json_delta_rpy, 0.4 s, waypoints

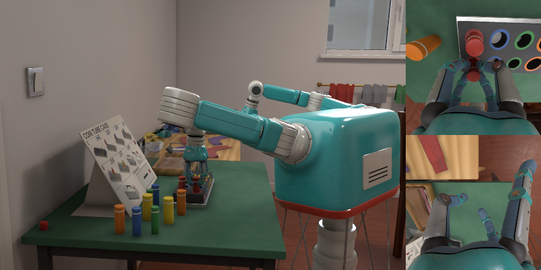R 619 -205 151, 25 4 -97, -97 9 -24, 31, tips 0 -22 123, 90 0 114, 0 22 123, -96 0 108. L 335 343 83, -1 -1 -100, 100 -4 -1, 20, tips 0 17 123, 16 0 124, 0 -17 123, -18 0 123. Base. Camera -619 1163 481, 73 -65 -19, -66 -75 1

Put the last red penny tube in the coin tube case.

{"right": {"position": {"x": 0.3, "y": 0.1, "z": -0.2}, "rotation": {"roll": 0.0, "pitch": -0.3, "yaw": 0.0}, "thumb": {"thumb_x": 0.0, "thumb_y": 0.2, "thumb_z": 0.0}, "index": {"index_x": 3.8, "index_y": 0.0, "index_z": -3.4}, "middle": {"middle_x": 0.0, "middle_y": -0.1, "middle_z": 0.0}, "ring": {"ring_x": 0.3, "ring_y": 0.0, "ring_z": 0.5}}, "left": {"position": {"x": 0.2, "y": 0.5, "z": -0.5}, "grip": 0.29, "thumb": {"thumb_x": 0.0, "thumb_y": 7.7, "thumb_z": -0.1}, "index": {"index_x": 8.3, "index_y": 0.0, "index_z": -1.6}, "middle": {"middle_x": 0.0, "middle_y": -8.6, "middle_z": -0.5}, "ring": {"ring_x": -7.5, "ring_y": 0.0, "ring_z": -0.2}}}
